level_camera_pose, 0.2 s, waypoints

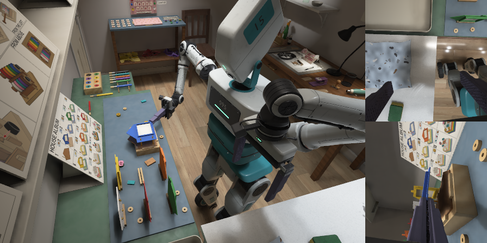R -144 813 939, -53 1 -85, 0 100 1, 2. L 204 509 368, 0 100 0, -45 0 89, 128. Base. Camera 912, 2 65 76, 100 -3 0
R464703485447501415500600501002 L551627342500600500455500589128 B500500500

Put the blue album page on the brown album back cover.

R464704485448500415500600501000
